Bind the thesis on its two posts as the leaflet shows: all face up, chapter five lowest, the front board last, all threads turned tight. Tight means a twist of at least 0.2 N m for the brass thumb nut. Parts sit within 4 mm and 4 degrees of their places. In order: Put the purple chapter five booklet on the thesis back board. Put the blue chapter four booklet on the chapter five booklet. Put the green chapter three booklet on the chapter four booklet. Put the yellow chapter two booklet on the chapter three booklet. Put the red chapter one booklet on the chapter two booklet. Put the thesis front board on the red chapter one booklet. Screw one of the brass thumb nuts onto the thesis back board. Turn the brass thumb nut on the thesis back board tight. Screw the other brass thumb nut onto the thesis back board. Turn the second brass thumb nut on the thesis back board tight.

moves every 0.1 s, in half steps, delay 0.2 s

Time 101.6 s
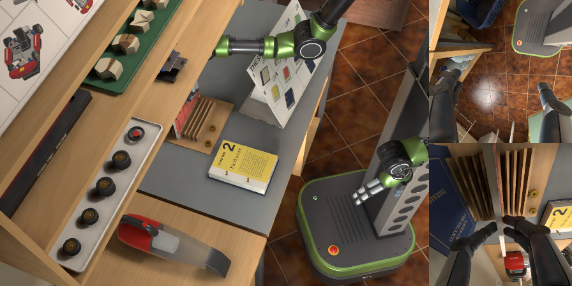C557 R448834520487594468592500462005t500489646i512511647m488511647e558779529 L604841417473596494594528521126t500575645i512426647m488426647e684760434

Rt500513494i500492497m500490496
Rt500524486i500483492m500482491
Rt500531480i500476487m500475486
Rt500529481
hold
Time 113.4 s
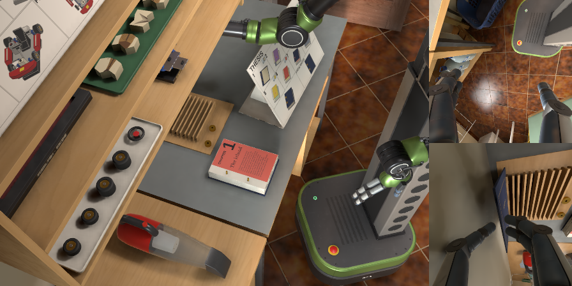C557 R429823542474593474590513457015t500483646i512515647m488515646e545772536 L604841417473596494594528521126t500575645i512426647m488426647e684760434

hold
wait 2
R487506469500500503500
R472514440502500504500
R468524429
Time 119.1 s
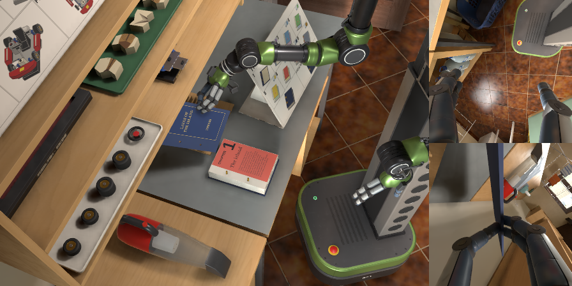C557 R470810486443537426549443434000t500493644i512507647m488507646e596788528 L604841417473596494594528521126t500575645i512426647m488426647e683760434

R590552460454524464500
R592564465457526461500
R592572470461526460500
R596582476465526458500
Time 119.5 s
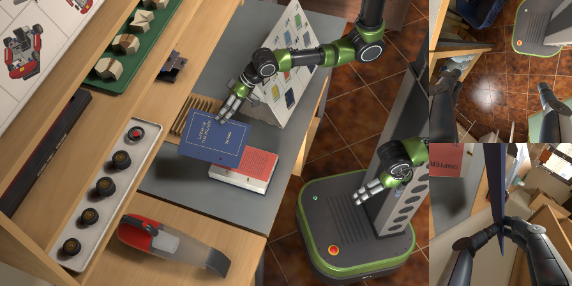C557 R485817479439529426527420447000t500493644i512507647m488508646e608787531 L604841417473596494594528521126t500575645i512426647m488426647e683760434

R593584481472524459500
R567562488482518469500t500525485m500474484
R536534494
hold
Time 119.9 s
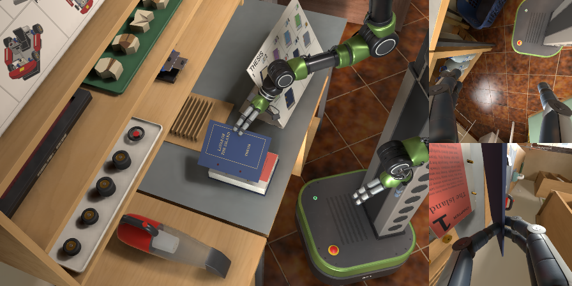C557 R500831475435530430499408462000t500493644i512507647m488508647e617785536 L604841417473596494594528521126t500575645i512426647m488426647e683760434

R503504500
hold
hold
hold
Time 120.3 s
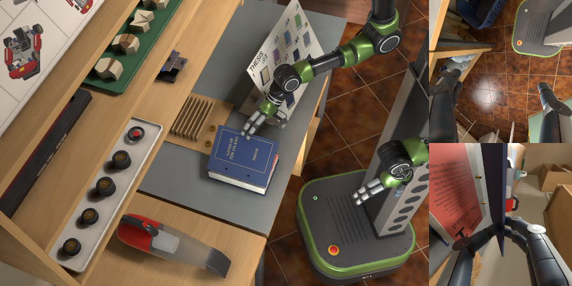C557 R503834475435532431493407464000t500493644i512507647m488508646e618785536 L604841417473596494594528521126t500575645i512426647m488426647e684760434

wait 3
R498500499
Rt500524486m500473484
hold
hold
R500510497497500500500
R499520494
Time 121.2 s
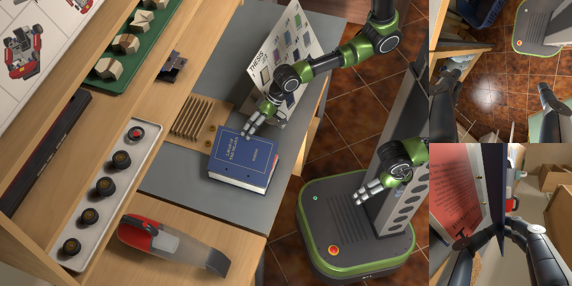C557 R503834475435532431493407464000t500493644i512507647m488508646e617785536 L604841417473596494594528521126t500575645i512426647m488426647e684760434

R501526496496500499500
R500524500496502499500
R502520507497502497500
R504516511497502497500
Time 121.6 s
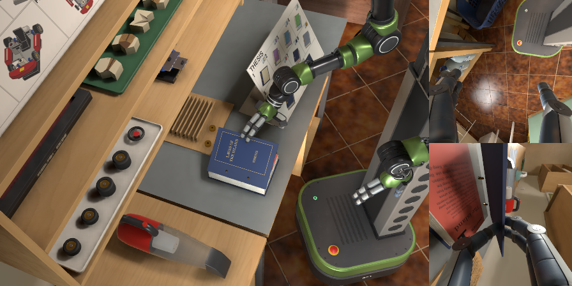C557 R503837474435531430493407465000t500493644i512507647m488508646e617785536 L604841417473596494594528521126t500575645i512426647m488426647e684760434

R505514512498502496500
R508516512498502496500
R507516514498502496500
R507518514499502494500
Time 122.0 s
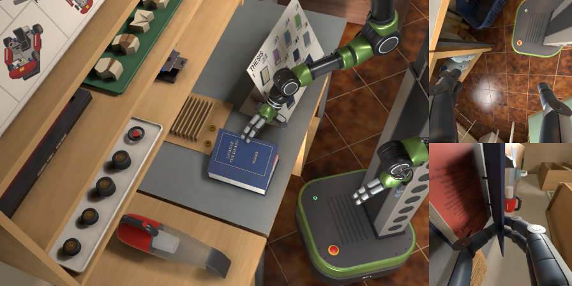C557 R503840476435531431491406467000t500493644i512507647m488508646e617785535 L604841417473596494594528521126t500575645i512426647m488426647e684760434

R505518512507504485500
R505520509516506474500
R504522508522508467500
R502526507525508464500
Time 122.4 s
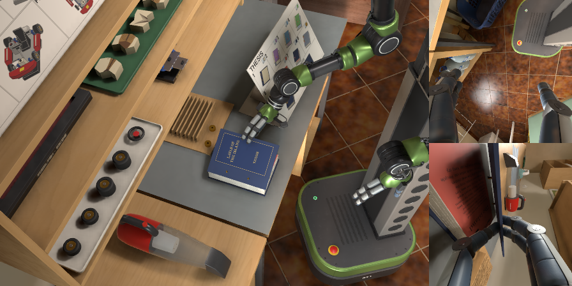C557 R504843477435535432486407466000t500493644i512507646m488507646e616786535 L604841417473596494594528521126t500575645i512426647m488426647e684760434

R502536507528508461500
R501540506525506461500
R500532503519504471500
Rt500529483i500477487m500476485
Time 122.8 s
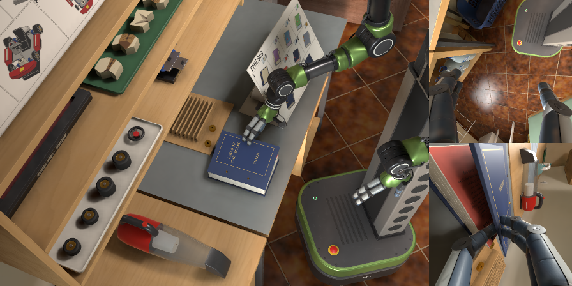C557 R505848479442557442466418454000t500490645i512506646m488505645e609787533 L604841417473596494594528521126t500575645i512426647m488426647e684760434

Rt500531482m500477486
hold
hold
hold
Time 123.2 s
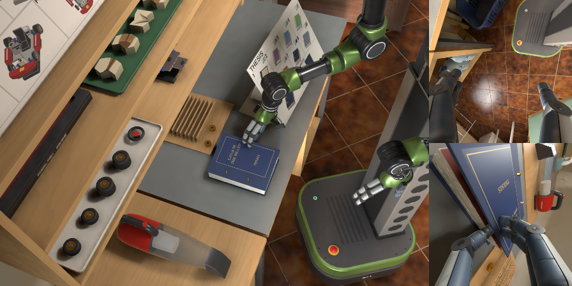C557 R505851479446564446459424450000t500488647i512505645m488505645e606787532 L604841417473596494594528521126t500575645i512426647m488426647e684760434

R499506502501500496500t500517492i500489495m500488494
R502506504t500501500i500499500m500499500
R504506511t500499500i500501500m500501500
R509500520t500498499i500503500m500503500
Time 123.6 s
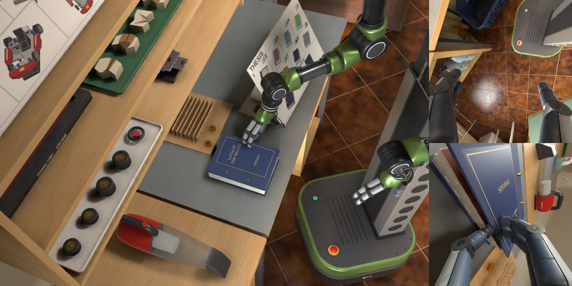C557 R505852479447565446459424450002t500487647i512505646m488505645e606787532 L604841417473596494594528521126t500575645i512426647m488426647e684760434

R513496531t500497499i500504500m500504500
R516490537t500496499i500507500m500506500
R513478529t500497499m500506501
R507468516t500500499i500505501m500505501
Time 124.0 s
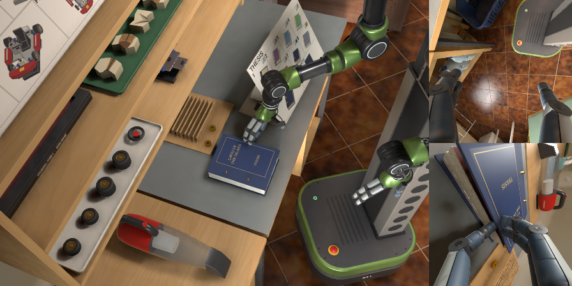C557 R506852484447566446458425450010t500483646i512510646m488510645e609787533 L604841417473596494594528521126t500575645i512426647m488426647e683760434

R503474505
R502486501t500502500
hold
hold
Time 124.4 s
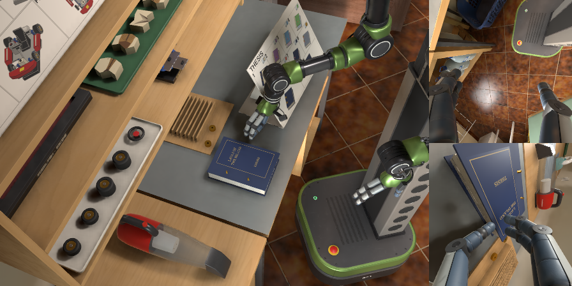C557 R507848486447566446458425450015t500483646i512514647m488514646e611787533 L604841417473596494594528521126t500575645i512426647m488426647e684760434

hold
Ri500501500m500501501
Rt500492502i500509502m500509503
Rt500473505i500528505m500528505
Rt500455503i500544503m500544503
Rt500454498i500545498m500545498
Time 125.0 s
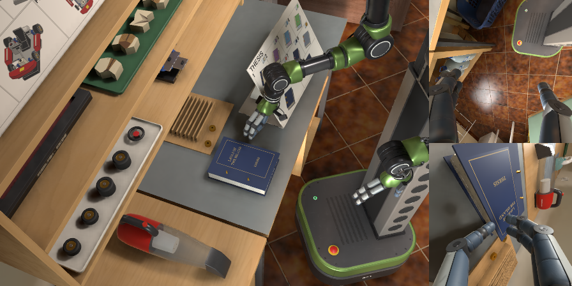C557 R507848486447566446458425450033t500474649i512525649m488525650e611787533 L604841417473596494594528521126t500575645i512426647m488426647e684760434

Rt500467495i500534495m500534495
Rt500483495
hold
hold
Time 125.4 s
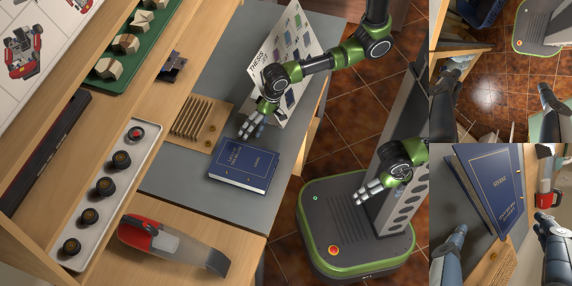C557 R507848486447566446458425450126t500428647i512571648m488571648e611787533 L604841417473596494594528521126t500575645i512426647m488426647e684760434

R477494494521468509500t500504500i500497500m500497500
R451488490542434519500t500512500i500489499m500489499
R430484494553406523500t500512500
R421486504555396525500t500511499i500490499m500490499
